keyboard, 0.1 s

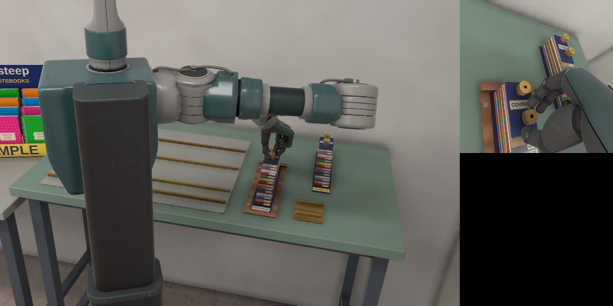R 159 683 1267, 0 100 0, 74 0 68, 26, tips 15 26 125, 24 67 126, 6 67 125, -10 40 66, -22 39 60. Base. Camera 768, 2 48 88, 100 -4 0

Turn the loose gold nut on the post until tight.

> x8 thumb 1 7 0 index -1 -6 0 middle 0 -5 0
